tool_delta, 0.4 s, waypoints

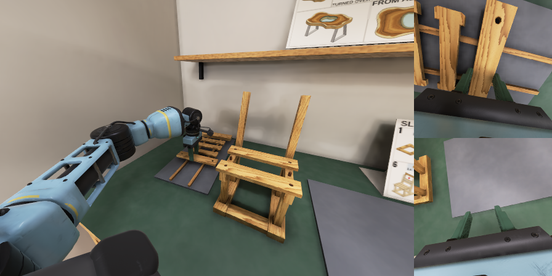R 375 284 -4, 25 82 51, 89 1 -46, 52. L -66 390 593, 1 100 0, -37 0 -93, 45. Base. Head 43 26. Camera 433, 0 44 90, 100 0 0

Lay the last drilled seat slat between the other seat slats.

R500500500 L510529424498495499490 B500500500 E499500
